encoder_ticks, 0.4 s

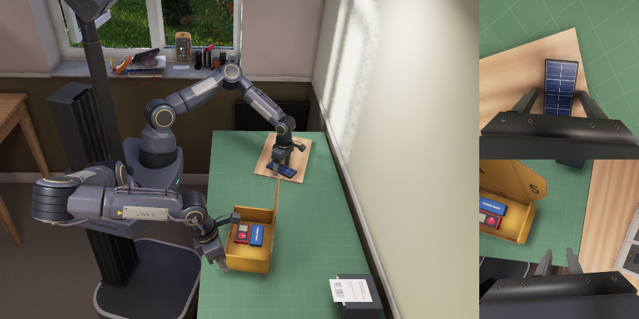R joints 67 38 74 104 -66 57 -4, 494 -336 196, 34 4 -94, 50 -86 14, 28. L joints 41 61 42 77 -66 63 -3, 553 345 22, 2 -1 -100, -38 -92 0, 84. Torso joints 563. Base. Camera 688 -942 1078, -19 76 -62, 96 27 2
2812,2478,2888,3234,1299,2701,2005,28,2516,2738,2531,2922,1301,2761,2017,84,563,0,0,2048

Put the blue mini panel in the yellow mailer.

2812,2478,2887,3233,1300,2702,2005,28,2515,2738,2531,2920,1302,2763,2016,44,563,0,0,2048
